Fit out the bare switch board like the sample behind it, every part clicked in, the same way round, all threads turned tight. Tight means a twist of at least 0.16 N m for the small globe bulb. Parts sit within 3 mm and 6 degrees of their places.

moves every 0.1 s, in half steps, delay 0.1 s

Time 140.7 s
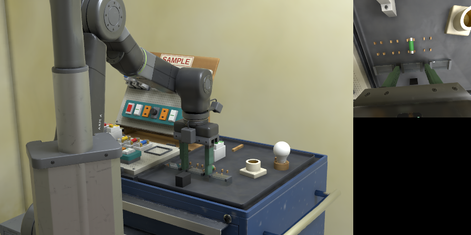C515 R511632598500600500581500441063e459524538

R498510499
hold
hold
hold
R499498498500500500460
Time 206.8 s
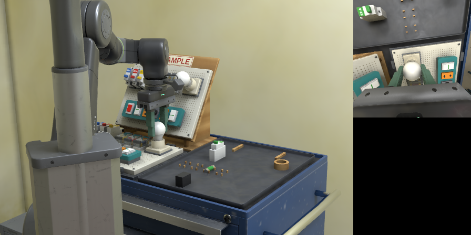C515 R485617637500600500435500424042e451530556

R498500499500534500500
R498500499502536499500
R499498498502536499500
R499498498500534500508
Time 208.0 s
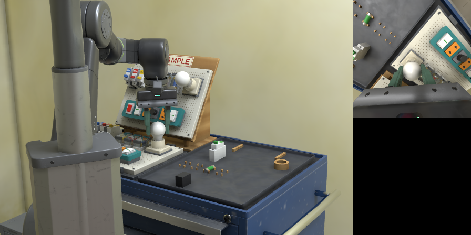C515 R485617638500600500401500483043e451530556

hold
hold
R499496498
R499494498
hold
hold
R499494498502500499520
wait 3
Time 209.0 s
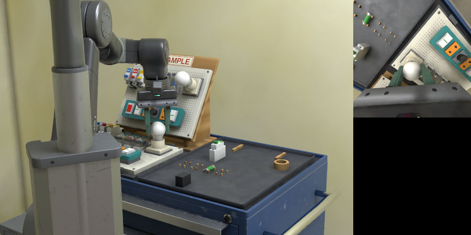C515 R485617638500600501401500484042e451530556

hold
hold
R497484497
R497456497
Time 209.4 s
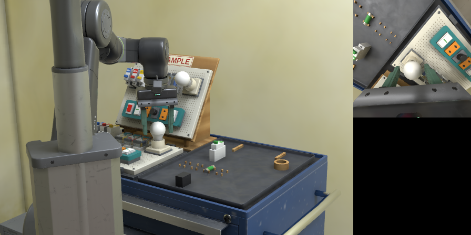C515 R485617638500600501401500484062e451530555

R496428495
R496412493
R486410481
R470418458
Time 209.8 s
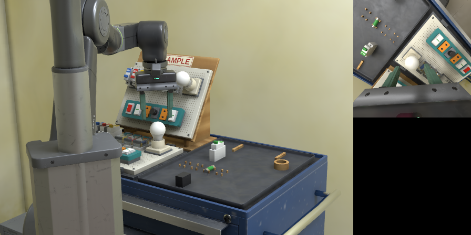C515 R485603637500600501401500484062e450528552

R456430439
R452440432
R454450438
R460460447
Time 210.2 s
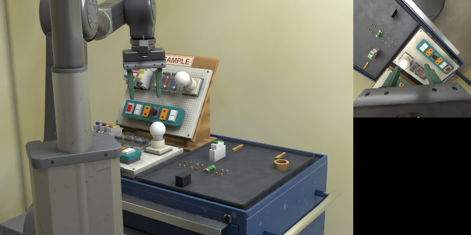C515 R477587626500600501401501484062e446523538

R467470457498500501500
R476476467
R486484479
R493494489
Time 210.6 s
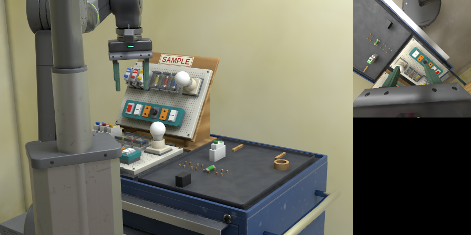C515 R470580616500600501401501484062e443520527

hold
hold
hold
hold
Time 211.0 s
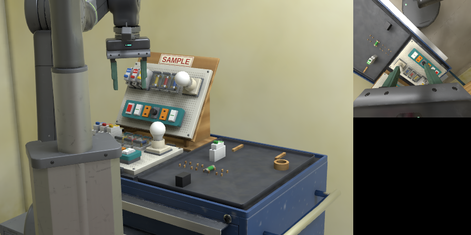C515 R469579615500600500401500484062e443520526

hold
hold
hold
hold
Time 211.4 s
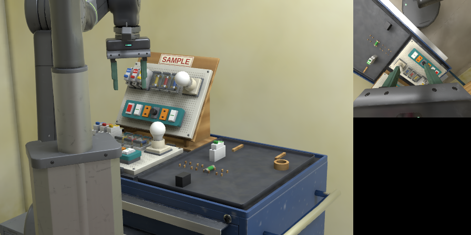C515 R469579615500600500401500484062e443520526

hold
hold
hold
hold
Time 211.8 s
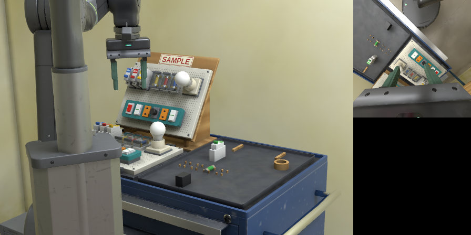C515 R469579615500600500401500484062e443520526

done
